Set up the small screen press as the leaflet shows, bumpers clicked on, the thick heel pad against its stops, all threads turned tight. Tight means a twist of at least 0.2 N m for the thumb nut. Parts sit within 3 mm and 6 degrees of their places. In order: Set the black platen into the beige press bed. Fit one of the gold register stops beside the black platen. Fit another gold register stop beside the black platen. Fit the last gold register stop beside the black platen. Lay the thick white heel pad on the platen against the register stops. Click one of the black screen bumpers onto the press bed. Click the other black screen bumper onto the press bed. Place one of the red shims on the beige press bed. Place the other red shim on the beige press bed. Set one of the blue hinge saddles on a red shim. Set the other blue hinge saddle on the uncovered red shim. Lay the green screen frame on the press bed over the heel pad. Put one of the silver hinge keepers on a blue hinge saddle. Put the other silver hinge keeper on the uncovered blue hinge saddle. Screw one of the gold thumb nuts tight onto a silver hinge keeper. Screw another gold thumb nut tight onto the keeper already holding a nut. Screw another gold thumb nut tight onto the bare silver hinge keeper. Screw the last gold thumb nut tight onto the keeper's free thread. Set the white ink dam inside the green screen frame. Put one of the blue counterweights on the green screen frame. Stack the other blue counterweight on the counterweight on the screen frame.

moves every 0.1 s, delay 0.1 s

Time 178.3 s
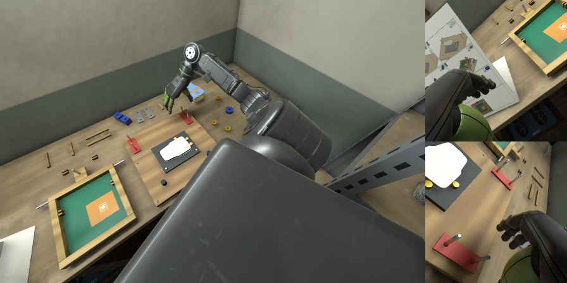C558 R465624378496599510421503439096t516489623i521605624m504598626r487595624l472587609e538592344 L388601197500600500554500416096t515512623i521394624m504394625r487393622l472396602e441593129 E443557

Rl500507496
R500498500t500506502i500491502m500494500r500495499l501495502
R501490500t499514502i500483502m500488500r500489500l501490505
R504481500500501500500t500515501i500485501m500489500r500489500l500489505
R517476504500505500500t500511500i500490500m500489500r500488500l500488502
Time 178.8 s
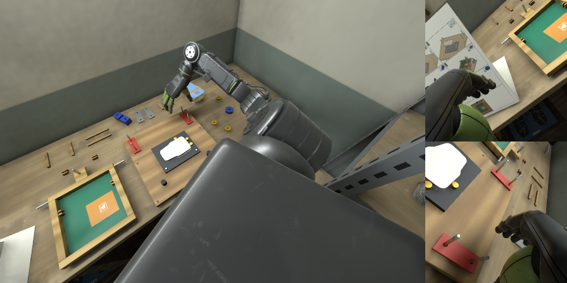C558 R465622378496599510421503439090t515494625i521597626m504599626r488598622l473595607e538592345 L388601197500600500554500416096t515512623i521394624m504394625r487393622l472396602e441593129 E443557

R533478508499510499500t500508500i500490500m500488500r500488500l500488501
R547490512498513499500t500511500i500489500m500488500r500488500l500491500
R555502514498515499500t500511500i500490500m500488500r500490500e541499486
R559508515498515499500t500509500i500495500m500495500r500495500e538503481
R559509515498516500500t500502500m500496500r500497500
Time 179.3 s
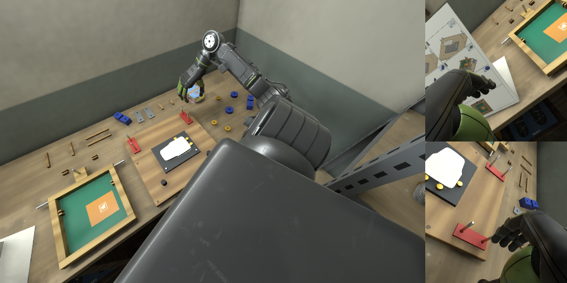C558 R483615383498600508411502455052t515512625i521579626m504581626r488580622l472580609e553588343 L388601197500600500554500416096t515512623i521394624m504394625r487393622l472396602e441593129 E443557

R558510515498516500500t500498500i500499500m500499500
R558510515498516499500t500504499i500496499m500497499
R558510515498515499500t500503500i500500499m500499500
R559510516498516499500t500507499i500497499m500498499
R559510515498516499500t500499500i500502500m500501500
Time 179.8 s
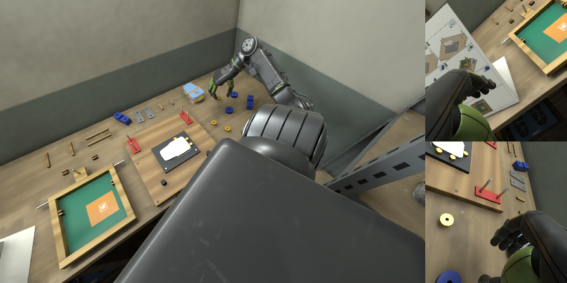C558 R514621391500600505402501482043t515517624i521574625m504576625r488577622l472579609e568591332 L388601197500600500554500416096t515512623i521394624m504394625r487393622l472396602e441593129 E443557

R558511515498515499500t500499500
R555512514498515499500m500501500
R550513513498514500500t500499500
R535515509499511500500
R518515505500507499500
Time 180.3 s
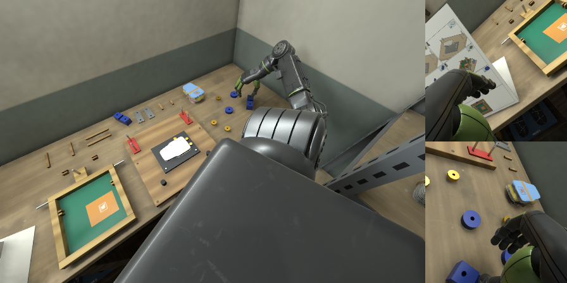C558 R544627399500600501401500510044t515518624i521576625m504577625r488577622l472579609e574590327 L388601197500600500554500416096t515512623i521394624m504394625r487393622l472396602e440593129 E443557

R506510501500503499500
hold
hold
hold
R499500500
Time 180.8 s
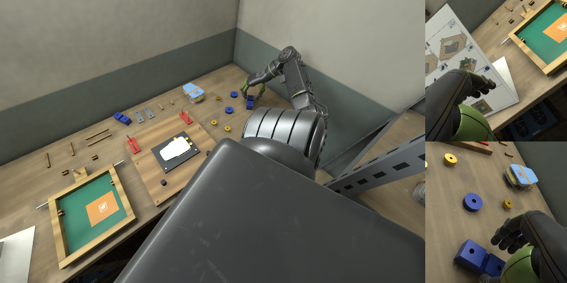C558 R549631400500600500401500516044t515517624i521576625m504577625r488577622l472579609e574591327 L388601197500600500554500416096t515512623i521394624m504394625r487393622l472396602e440593129 E443557

R499501500
R499507500
R498513499
R498517499
R498516499
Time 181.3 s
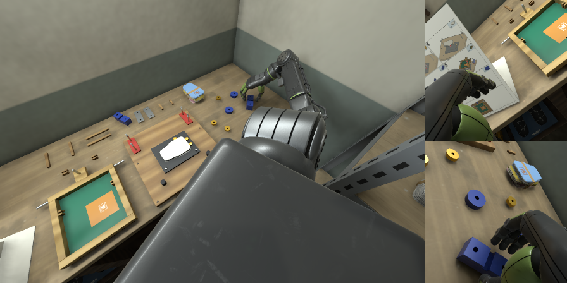C558 R549635400501600500401501516044t515517624i521576625m504577625r488577622l472579609e573592326 L388601197500600500554500416096t515512623i521394624m504394625r487393622l472396602e440593129 E443557

R499509499
hold
R499499500500500500500
Rt500506500i500495500m500495500r500494500l500495500
Rt500512500i500489500m500489500r500488500l500489500
Ri500489500m500489500r500489500l500489500
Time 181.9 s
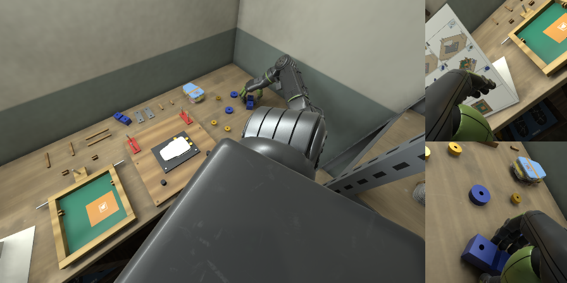C558 R549639400500600500401500516039t515520624i521573625m504574625r488574622l472576609e572593326 L388601197500600500554500416096t515512623i521394624m504394625r487393622l472396602e440593129 E443557

Rt500503499i500499500m500499500r500495500l500495500
Rt501507498i500499499m500502500r500498499l500498500
R500500499t501513496i500496498m500500499r500498499
hold
Rt500512497i500493499m500497499l500499500
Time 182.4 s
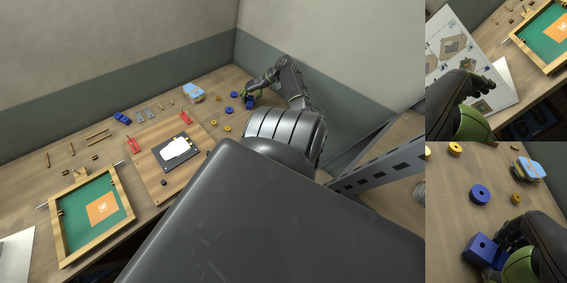C558 R549639400500600500401500516026t516528624i521569625m504569625r488567622l472568609e572593326 L388601197500600500554500416096t515512623i521394624m504394625r487393622l472396602e440593129 E443557

hold
hold
R499499500
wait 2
R498499500
hold
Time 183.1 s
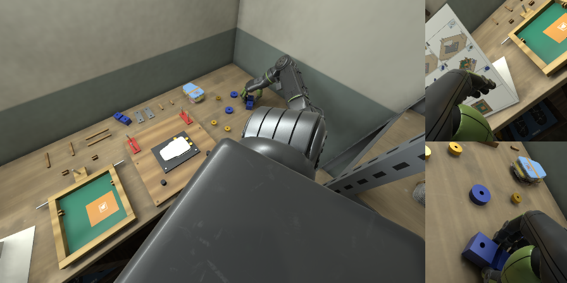C558 R549639400500600500401500516026t516527624i521568625m504568625r488567622l472567610e572593326 L388601197500600500554500416096t515512623i521394624m504394625r487393622l472396602e440593129 E443557

hold
R499499500
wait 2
R499494500
R499488500
R499481500
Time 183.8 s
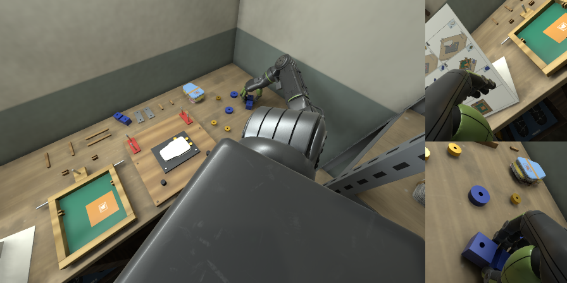C558 R549638400500600500401500516026t516528624i521568625m504568625r488567622l472567610e572593326 L388601197500600500554500416096t515512623i521394624m504394625r487393622l472396602e440593129 E443557

R499477499
R499479499
R499484500
R499491500
hold
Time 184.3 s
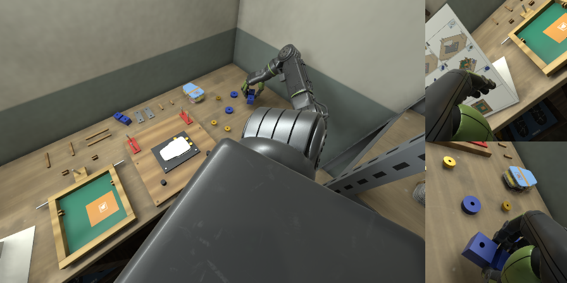C558 R548629400500600500401500516026t516528624i521568625m504568625r488567622l472567610e574591327 L388601197500600500554500416096t515512623i521394624m504394625r487393622l472396602e440593129 E443557

hold
B501501500
Rt499511497 B508505500
B520512499
B533520499
B543527499
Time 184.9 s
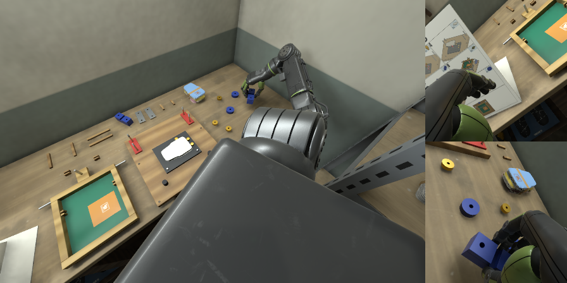C558 R547629400500600500401500516026t515528624i521568625m504568625r488567622l472567610e571591327 L387600197499600500554501416096t515512623i521394624m504394625r487393622l472396602e438594129 E443557

B546529499
B543527499
B534521499
B521513500
hold
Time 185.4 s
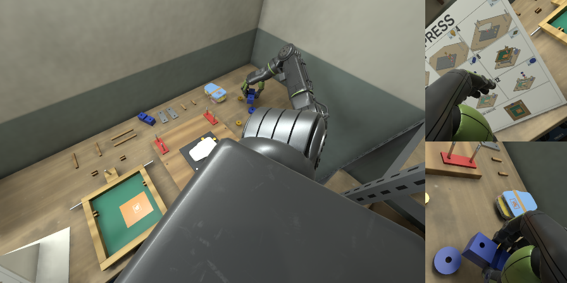C558 R550628400501600500401501516026t515528624i521568625m504568625r488567622l472567610e577591327 L388602198501600500554500416096t515512623i521394624m504394625r487393622l472396602e443593129 E443557

hold
hold
hold
hold
hold
